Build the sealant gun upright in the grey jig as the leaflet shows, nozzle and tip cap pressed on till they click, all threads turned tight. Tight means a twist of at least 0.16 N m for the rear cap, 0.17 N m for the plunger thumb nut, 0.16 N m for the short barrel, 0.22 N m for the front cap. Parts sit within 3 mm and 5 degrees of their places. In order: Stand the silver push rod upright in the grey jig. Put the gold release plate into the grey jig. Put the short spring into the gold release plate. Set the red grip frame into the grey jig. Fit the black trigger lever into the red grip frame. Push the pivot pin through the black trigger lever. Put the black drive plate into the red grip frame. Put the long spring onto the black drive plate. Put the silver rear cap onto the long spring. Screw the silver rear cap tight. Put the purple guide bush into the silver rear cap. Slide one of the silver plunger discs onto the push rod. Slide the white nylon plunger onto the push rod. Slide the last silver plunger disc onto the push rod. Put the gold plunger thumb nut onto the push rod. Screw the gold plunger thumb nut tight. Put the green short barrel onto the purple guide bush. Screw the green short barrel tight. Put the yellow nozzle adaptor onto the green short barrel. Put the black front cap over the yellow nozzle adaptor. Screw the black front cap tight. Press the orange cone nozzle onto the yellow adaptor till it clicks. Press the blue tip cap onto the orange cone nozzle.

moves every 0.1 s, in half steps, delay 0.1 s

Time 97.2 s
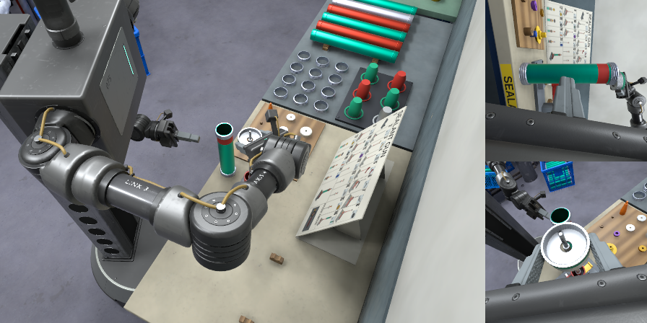C554 R498709414456558569584500554065e486647317 L455755451597501474497401487000e343724504

L480510457396506532500
L485510456396504532500
L494508458397506534500
L502506457397506534500
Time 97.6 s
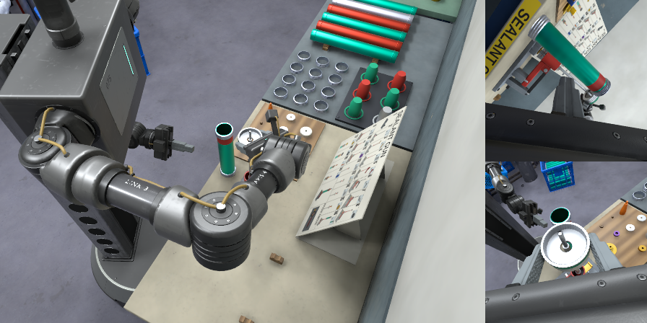C554 R498709414456558569584500554065e486647317 L451757442596501470518419556000e341723498

R500502500 L510506455397506536500
R500522500 L516506454397506538500
R500544500 L522506455400508540500
R500558500 L532506455400506540500
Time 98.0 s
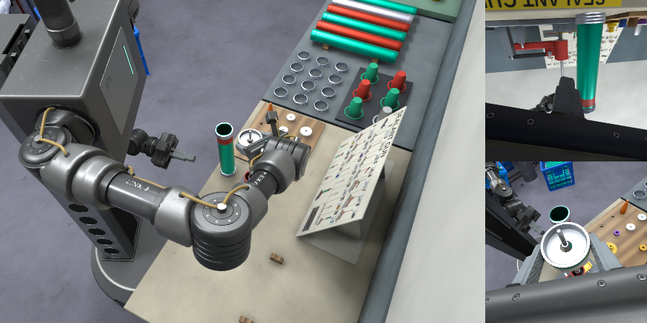C554 R498712414456558569584500554065e486648317 L453758433594501465534482592000e342724490

R500560500 L540504454398506540500
R500558500 L546504454400506542500
R500560500 L552504455400508544500
R500560500 L562504453401508546500e557540479
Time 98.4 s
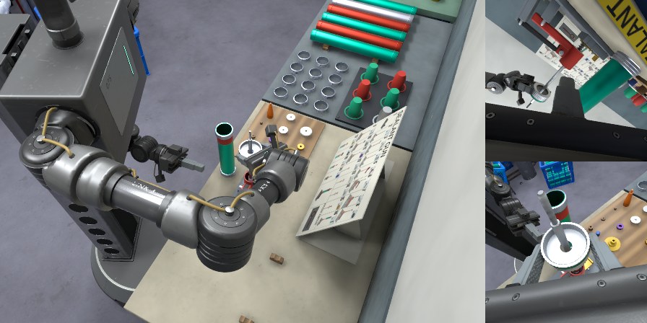C554 R498724414456558569584500554065e488655319 L462759423592501461532555577000e348728481

R500560500 L569502454403508545500e573550500
R500558500 L573502457409508544500e580550505
R500554500 L570502464420506540500e575540498
R498546500 L554502473441506532500
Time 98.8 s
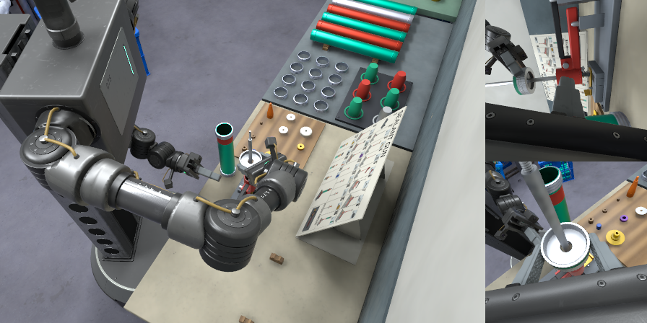C554 R498736414456558569584500554065e489662322 L476760415590500456512596524000e361737479

R500532500 L531500484463504519500
R500516500 L515500491481502510500
L504500497
hold
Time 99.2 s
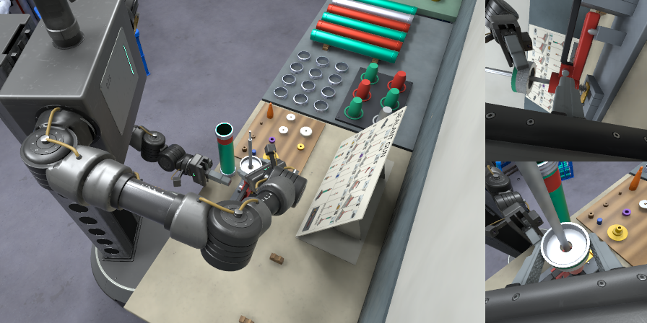C554 R498742414456558569584500554065e489666324 L482760411589500454500600500000e370741476

hold
hold
R500524500 L519498490e522510500
R500546500 L535496479e543518500
R500554500 L539496478e547518499
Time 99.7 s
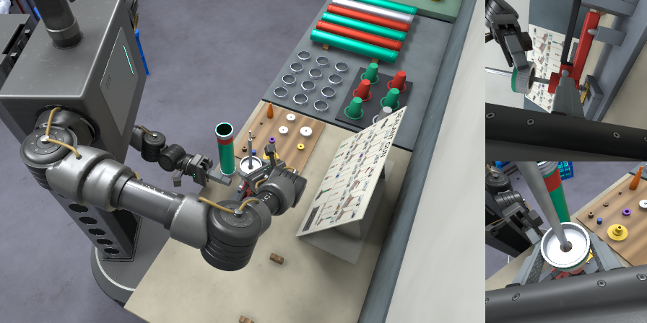C554 R498743414456558569584500554065e489667324 L483760411589500454500600500000e371741477

R502540500 L528498485e535512499
R500522500 L513500491e518506501
hold
hold
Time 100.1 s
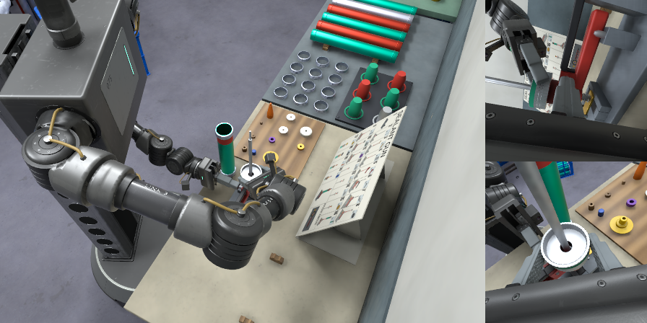C554 R498752414456558569584500554065e489672327 L490760408589500454500600500000e378744477

hold
hold
R498500500502540500500
R500502502500582500500e426548380
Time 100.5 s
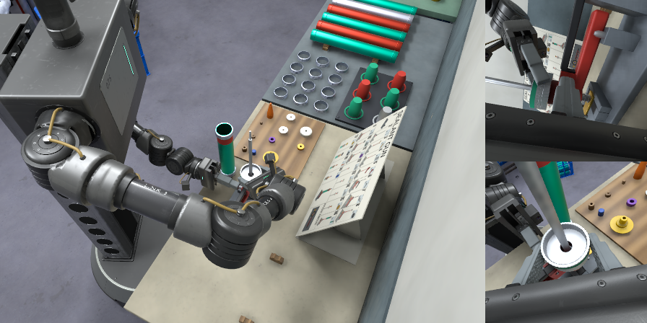C554 R498752414457558570585500552065e487674323 L489760408589500454500600500000e378744477

R502502498502604500500
R504500497500606502500
R506500499500606502500
R506500499500606502500e443580478 L503500504
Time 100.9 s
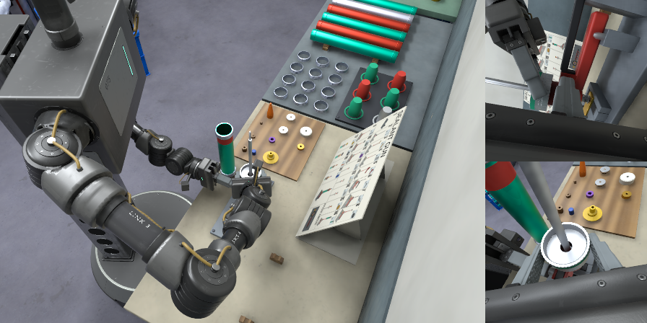C554 R499752414505557582600499494065e474683306 L489760407589500454500600500000e378744477

R504498497502596502500
R504498497502588500500
R500498498500570500510
R497500496500542502507
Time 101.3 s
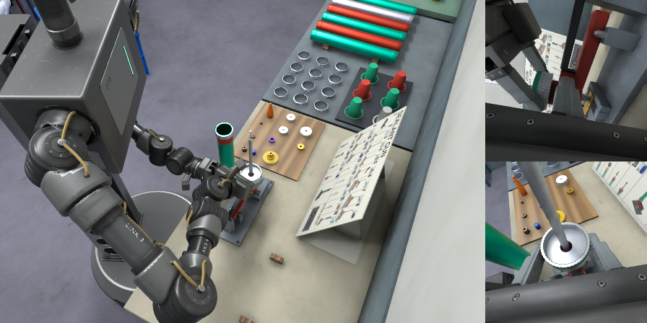C554 R500752414555557561574499433065e464702306 L490760408589500454500600500000e378744477

hold
hold
R502498502502488500500e514472489
R503498506502460498500
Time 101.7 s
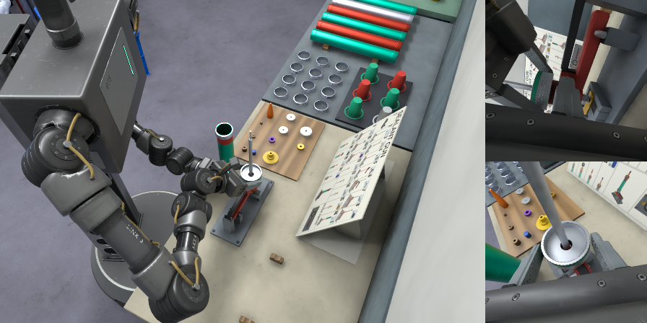C554 R499752414565557550562500421072e460709309 L490760408589500454500600500000e378744477

R501500504500436500500
R496504499498420502500e542392463
R493504497496408503500
R494500499498396502500
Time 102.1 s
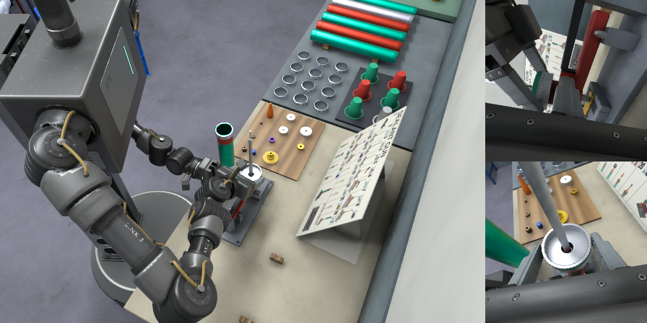C554 R499752415543557570586499448072e466695303 L490760408589500454500600500000e378744477

R494500499498388502500
R493500497498386502500
R495500497498388502500
R496498499500388502500
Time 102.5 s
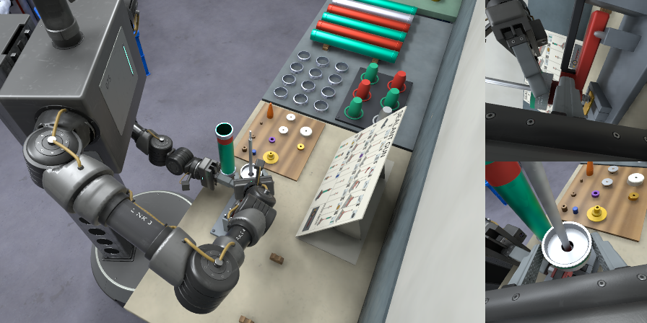C554 R498752414484557580598499520072e479680312 L489760407589500454500600500000e378744477

R496498499500386500500
R500494498498404500487
R502492500498444500500
hold
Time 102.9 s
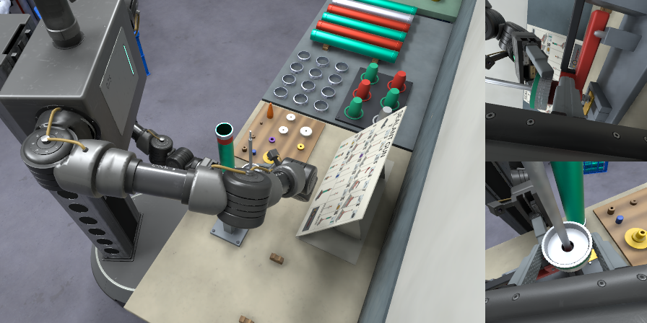C554 R498752414431557545555500584066e496666356 L490760408589500454500600500000e378744477

R499498496500496500500
R500500498500514500500
R499502504500554500500
R501502504500592500500e446550293
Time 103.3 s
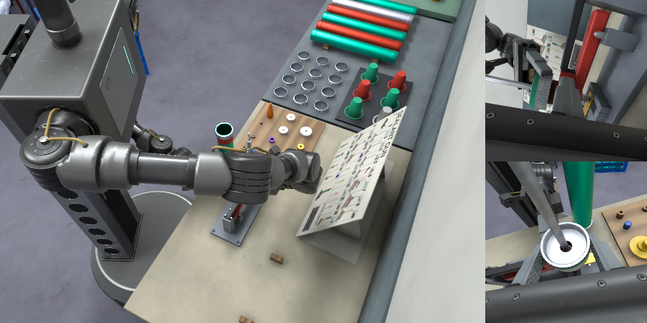C554 R498752414431557544554500584066e496667355 L490760407589500454500600500000e378744477

R504500497500610500500
R506500497500614500500
R506500501500614500500
R504498501500612500500
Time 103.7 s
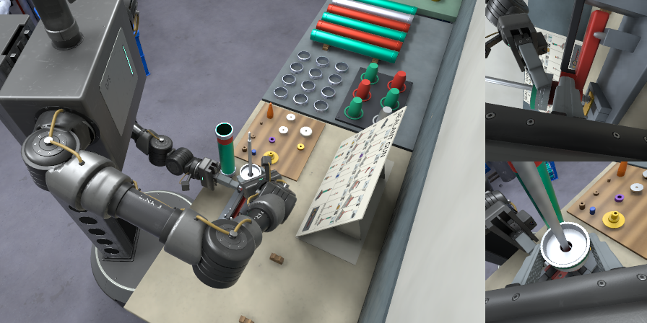C554 R498752414483558580598499521066e477682309 L489760407589500454500600500000e378744477

R504498499502608502500e427568447
R504498497502606502500
R504496497502596502500
R504496499502586500500
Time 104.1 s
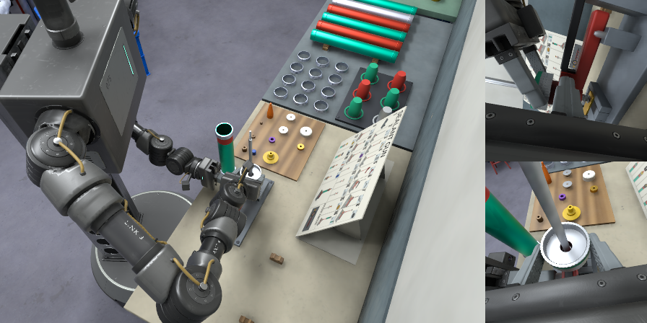C554 R499752414542557571586499450066e465698304 L490760407589500454500600500000e378744477

R500498498502568502510
R497500496500540502507
hold
hold
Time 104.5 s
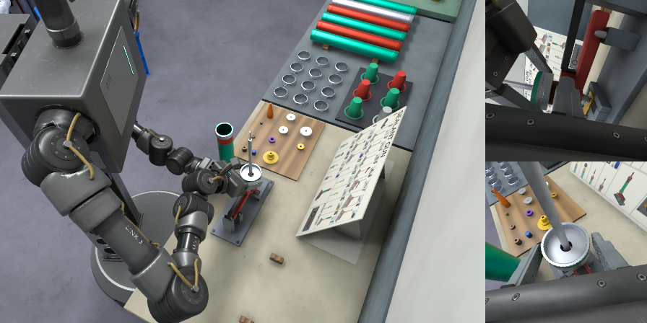C554 R500752413565557550561500421074e458712310 L489760408589500454500600500000e378744477

hold
hold
hold
hold
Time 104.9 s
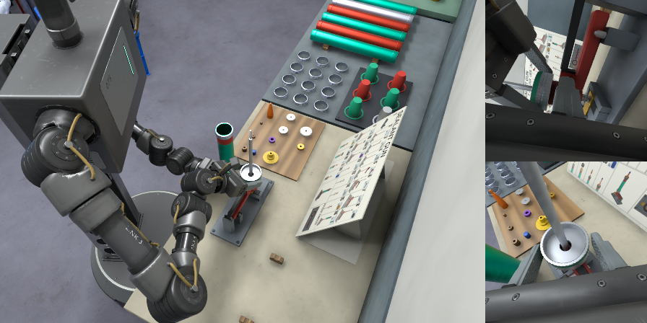C554 R500752414565557550561500421073e458712310 L490760408589500454500600500000e378744477

hold
R501500504500470500500
R499500506500440500500e546398452
R498504498498422502500
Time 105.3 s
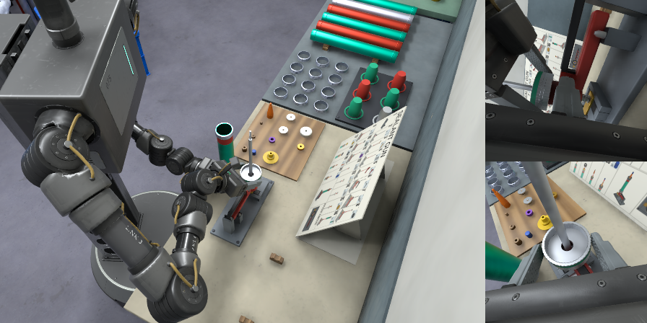C554 R499751415562556554566499425073e460709308 L489760408589500454500600500000e378744477

R494504499498408502500
R494502499498398502500
R493502497498390502500e573416539
R495500497498388502500
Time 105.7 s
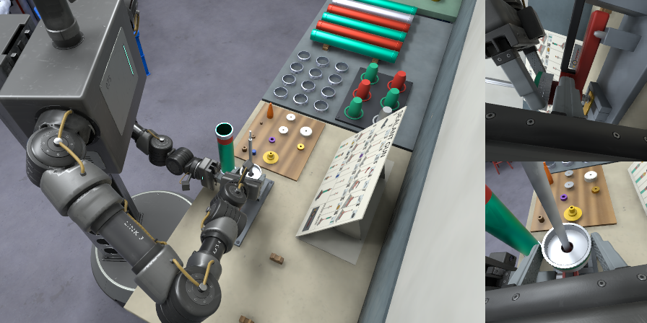C554 R499752415521557580597499476073e469689303 L489760407589500454500600500000e378744477

R495500497498386502500
R495500497498386502500
R495498497500388502500
R498496498500394500487
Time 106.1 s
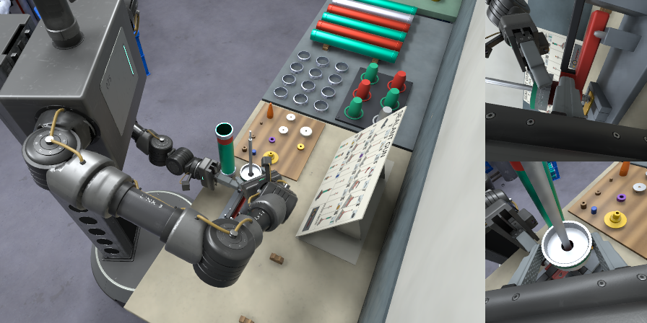C554 R498753414459557571586500550073e488675325 L490760407589500454500600500000e378744477

R502494500500430500500
hold
R499498494498492500500
hold
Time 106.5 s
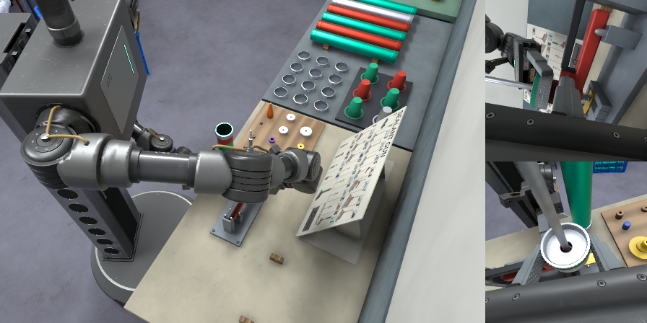C554 R498752414430557543552500586065e496667357 L490760408589500454500600500000e378744477

hold
R500500502498506500500
R498500502500538500500
R498502502500576500500
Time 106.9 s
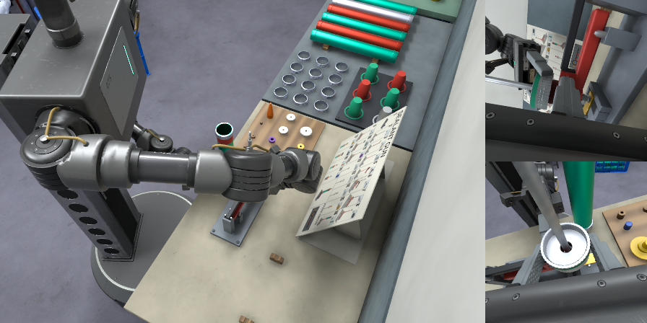C554 R498752414430557542552500586065e496667357 L490760408589500454500600500000e378744477

R504502497500602500500e427564282
R506500497500610500500
R504500499500614502500
R504500501500612502500
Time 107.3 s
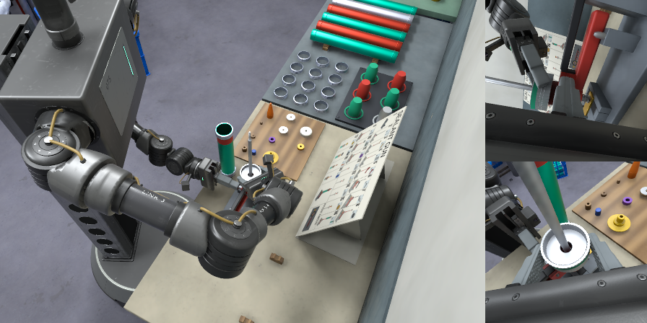C554 R498752414475558578595499531065e479681312 L489760407589500454500600500000e378744477

R504500499500612502500
R506498499502610502500e430576465
R504498497502600502500
R504496497502590502500
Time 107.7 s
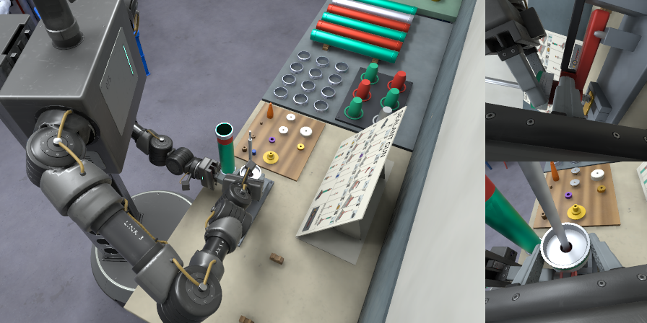C554 R499752415529557577594499465065e467692302 L489760407589500454500600500000e378744477

R502496498502580500510
R497500496500554502507
R495502497500524502500
hold
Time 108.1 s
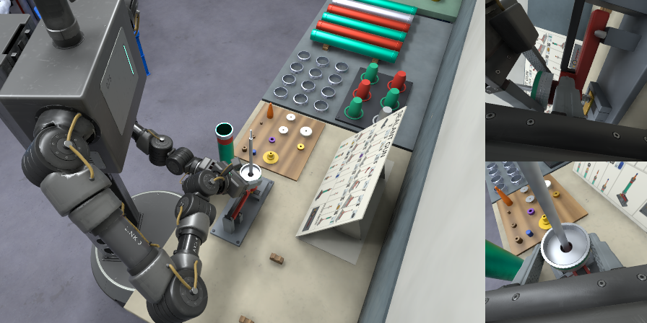C554 R500752414563557552563500423073e458711309 L489760408589500454500600500000e378744477

R500500502500498500500
R501498504500474500500
R501500504500446500500e542408455
R498502500500426500500
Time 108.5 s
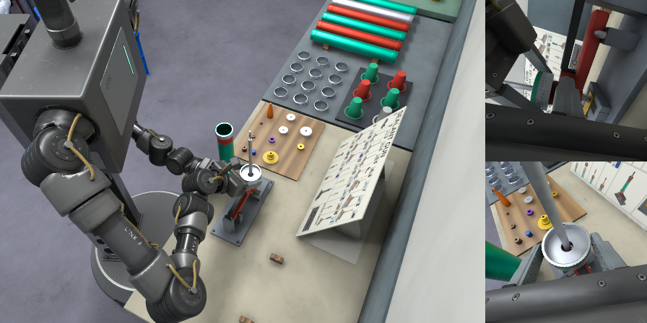C554 R499752414562557554566500425072e459710308 L490760408589500454500600500000e378744477

R496504499500410502500
R492502500498398502500
R493502497498392502500e574416535
R494500499498388502500
